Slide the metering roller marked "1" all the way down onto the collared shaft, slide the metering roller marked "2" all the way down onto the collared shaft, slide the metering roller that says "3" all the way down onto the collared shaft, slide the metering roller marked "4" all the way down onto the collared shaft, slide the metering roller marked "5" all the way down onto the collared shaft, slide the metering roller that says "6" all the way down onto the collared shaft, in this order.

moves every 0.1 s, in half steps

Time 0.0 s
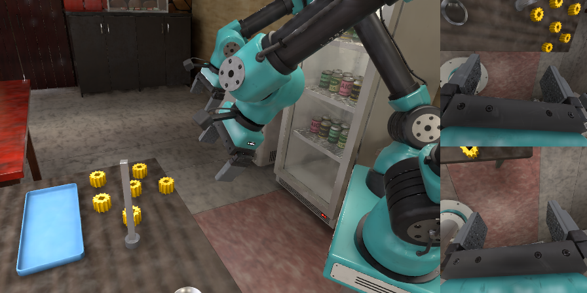C527 R486578489459591507449471581094 L498572385452587515464465587094

L500500500500500500478
R502504512500502500500 L492506514499504498500
R507510528499506498500 L480516534498508497500
R512518546498508497500 L468526557497516495500
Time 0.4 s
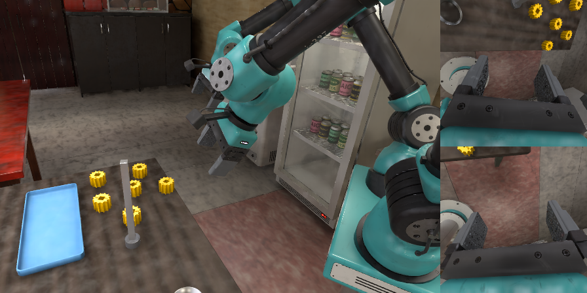C527 R487579494460591508451472583094 L495574390455588516468467589072

R516522560498510497500 L456532573494522494500
R515520558498510497500 L450538581491524496500
R511514544499508498500 L448538582491524496500
R508508526499506498500 L444536580491524496500
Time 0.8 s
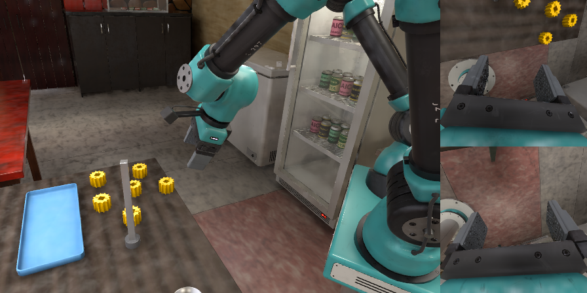C527 R490583505462592509456474586094 L484583408461590518483474595072

R503504510 L439538578490524499500
R499502503500500500500 L434538574491520500500
L432536571492518502500
R500500500 L428536568490518503500
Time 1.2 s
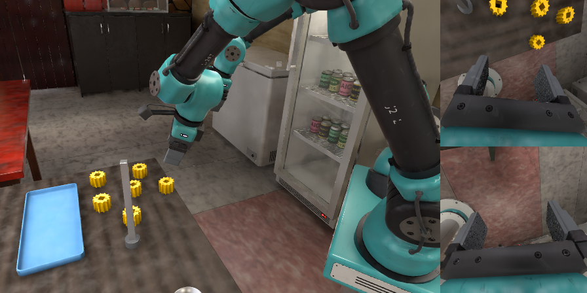C527 R490584505463592509457474586094 L469591425464592517499481598072

L426536565490518503500
L423538562491516505500
L421538559492514507500
L420538557492512507500
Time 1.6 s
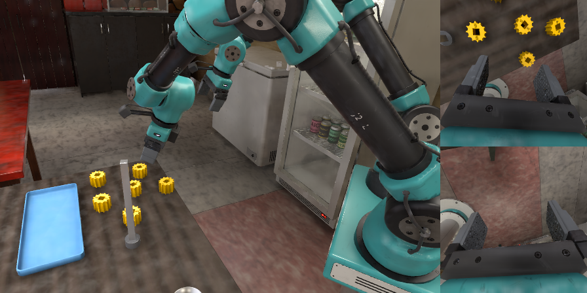C527 R490584505463592509457474586094 L454598437463592515510487599072

L418538554492510507500
L415540553492510507500
L416540550495510507500
L415542548496508509500
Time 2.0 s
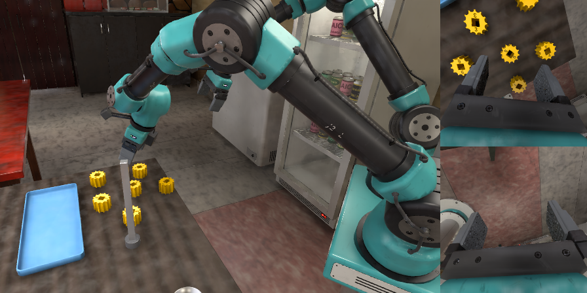C527 R490584505463592509457474586094 L436607449461591513518494598072

L414544547496506509500
L415548546496506509500
L418548542497504511500
L431544532497502511500
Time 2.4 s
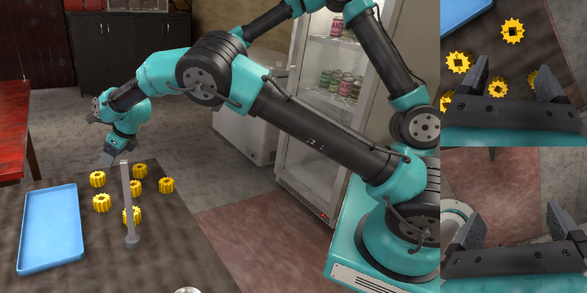C527 R490584505463592509457474586094 L416619461455589512523499597072

L450536521498502508500
L471522510
hold
L496498498
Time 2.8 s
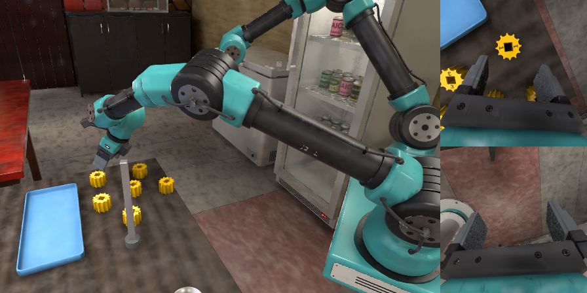C527 R490584505463592509456474586094 L411623463453588512524500597072

hold
hold
L489506497
L472518495
L465536495
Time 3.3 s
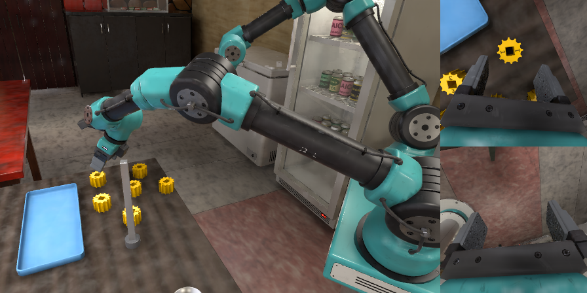C527 R490583505463592509457474586094 L408625462453588512524500597072

L465552499501500502500
L471556502
L480548502501500502490
L488538502
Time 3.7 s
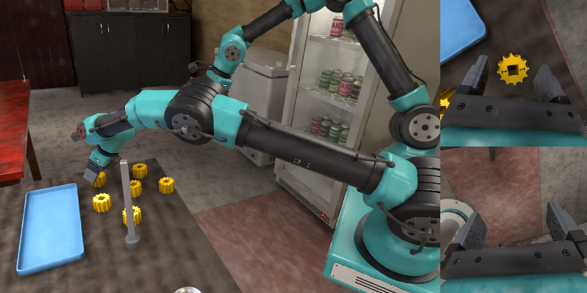C527 R490584505463592509457474586094 L402636462452587512524500597071

L490530503
L494518501
hold
hold
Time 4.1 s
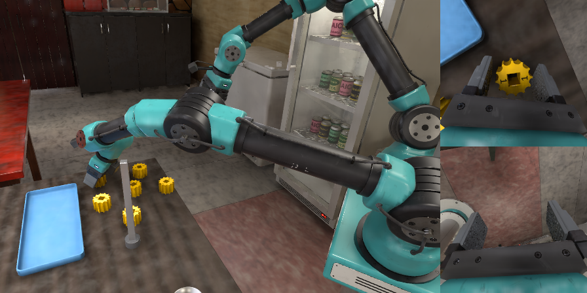C527 R490584505463592509456474586094 L400640462452587512524500597062

L500500500500500500478
hold
hold
hold
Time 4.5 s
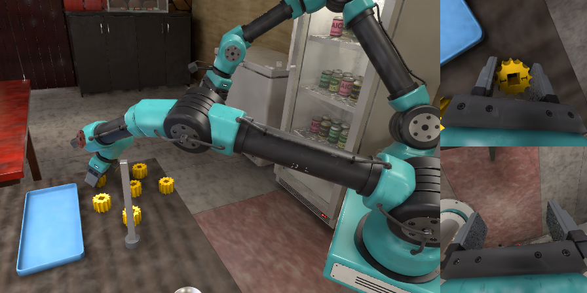C527 R490584505463592509457474586094 L400640462452587512524500597049

hold
hold
L504474495
L514448488
L527428475500498500500
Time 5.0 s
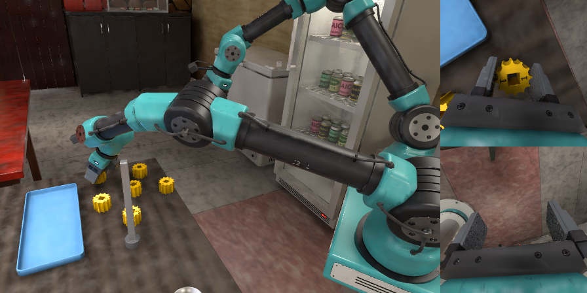C527 R490583505463592509456474586094 L402635461452587512524500597048

L541422463
L548420455499496498500
L552422450499496498500
L555424451499496498500
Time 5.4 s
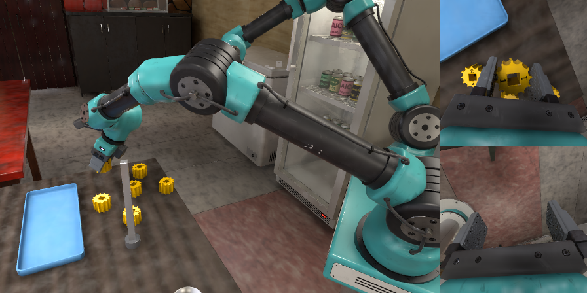C527 R490584505463592509456474586094 L412618452452587511521500598048

L558424449499496498500
L557426447499496498500
L556428448500496500500
L557428447500496500500
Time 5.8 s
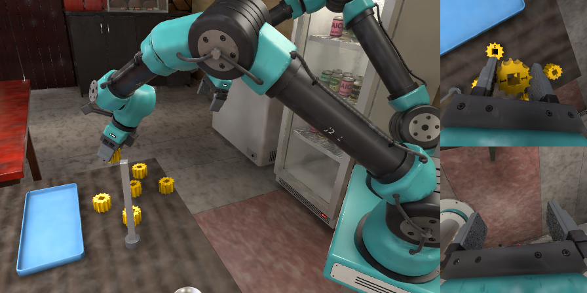C527 R490584505463592509456474586094 L424601440451587509518500598048

L559428446499494498500
L556428445499494498500
L556428445499494498500
L555432443499494498500
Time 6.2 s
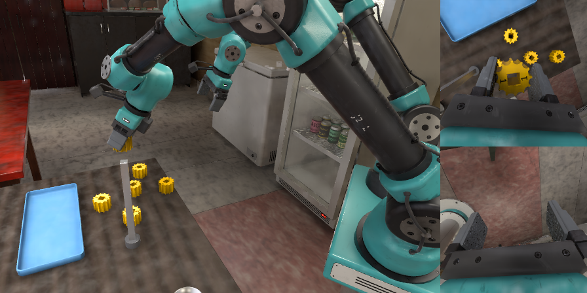C527 R490584505463592509456474586094 L437586428451587507514500599048

L557432438500494500500
L555440430500492500500
L552450425499492498500
L546470414499492498500
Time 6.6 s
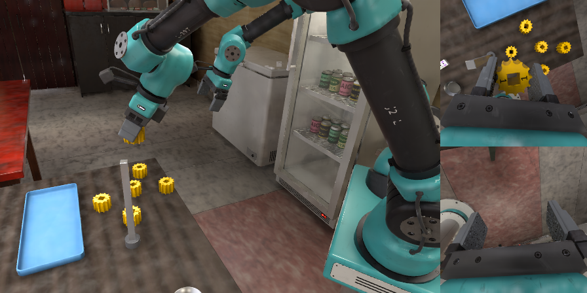C527 R490584505463592509456474586094 L449572413450587504509500600048

L539490411499492498500
L529504429500492500500
L517508453
L507508475499498498500
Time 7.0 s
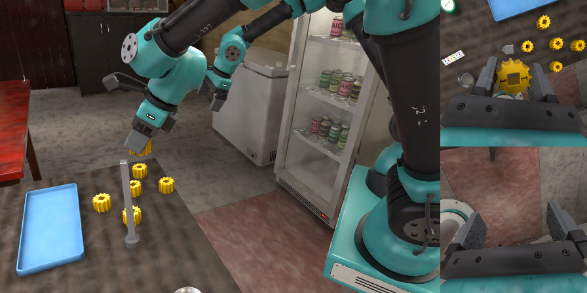C527 R490584505463592509456474586094 L455572399450587502504500600048

L502502492
hold
hold
L479502500
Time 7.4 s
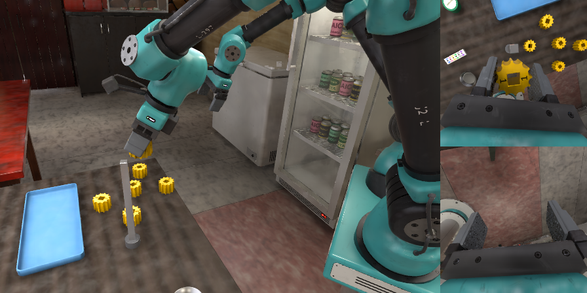C527 R490584505463592509456474586094 L456573396451587501504500600048

L459506500
L459510500
L469512502
L478512501
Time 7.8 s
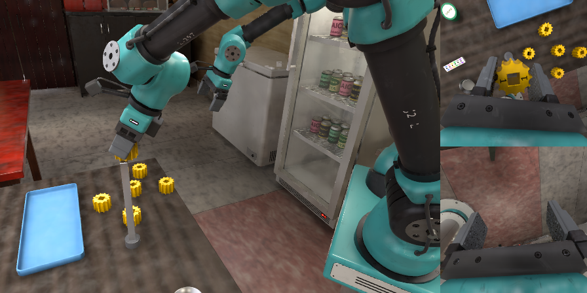C527 R490584505463592509457474586094 L447575397451587501504500600048

L487514501
L494512501
L498514501
L502514499
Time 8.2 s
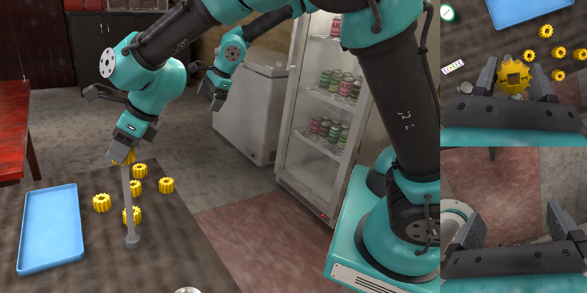C527 R490584505463592509457474586094 L446578397451587502504500600048

L502514499
L500514500
L500516500
L500510500
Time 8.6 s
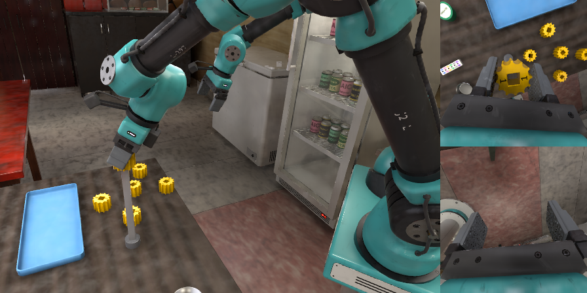C527 R490584505463592509457474586094 L446581397451587502504500600048

hold
hold
L500516500500500500509
L500532500501500502500
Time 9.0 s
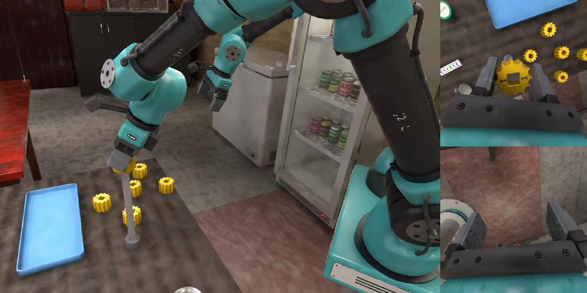C527 R490583505463592509456474586094 L446583397451587502504500600048

L500534500501500506500
L500528500500500512500
L499522498499500519500
L497516499499500523500
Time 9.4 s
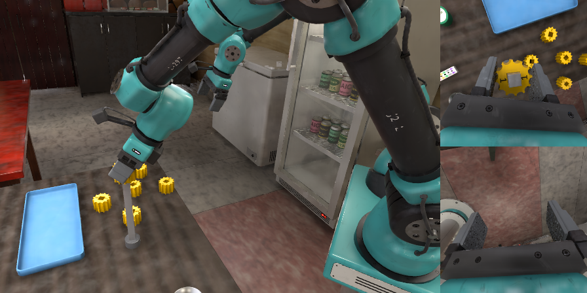C527 R490583505463592509457474586094 L446590397441581502504500600049

L500514500500500525500
L500514500500500525500
L497512499499498523500
L497512499500498525500
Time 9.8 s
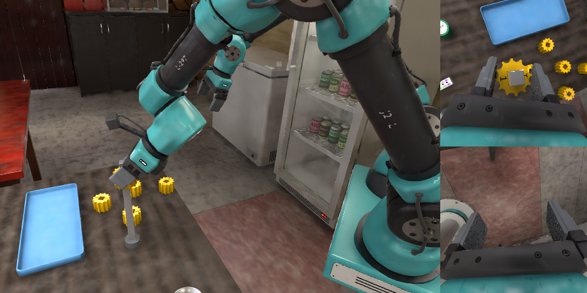C527 R490584505463592509456474586094 L445592397429571503504500600049

L499514498501500530500
L498516501500500532500
L498516501499498535500
L498518501500500537500
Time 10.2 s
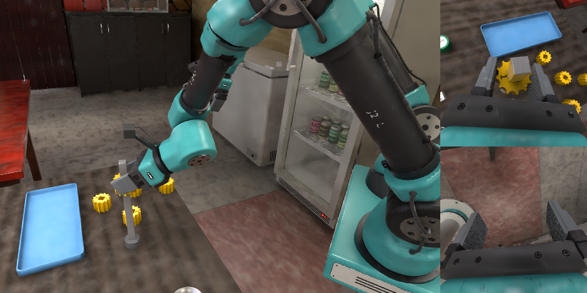C527 R490584505463592509457474586094 L445596397413550503504500600049

L501524502502500529500
L501534502501500518500
L500560500499500510500
L499586498
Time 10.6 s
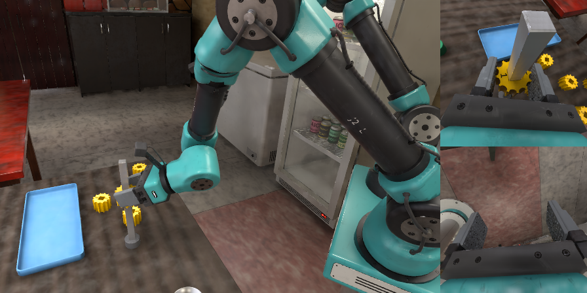C527 R490584505463592509457474586094 L445607397408539504504500600049

L499600498
L500604500
L502590499
L502572499
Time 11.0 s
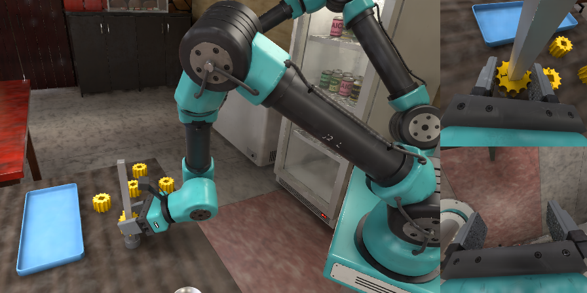C527 R490584505463592509457474586094 L445628397408539504504500600049

L502550499
L500532500
L500518500
L498508501500500500517
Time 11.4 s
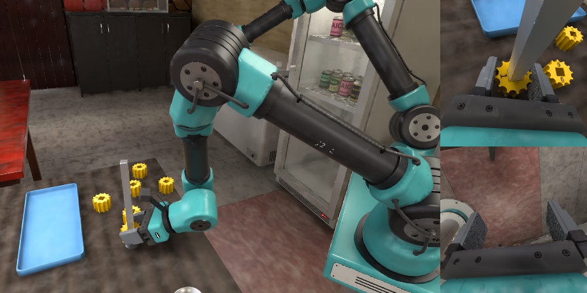C527 R490583505463592509457474586094 L445634397408539504504500600049

hold
L500502500
hold
hold
hold
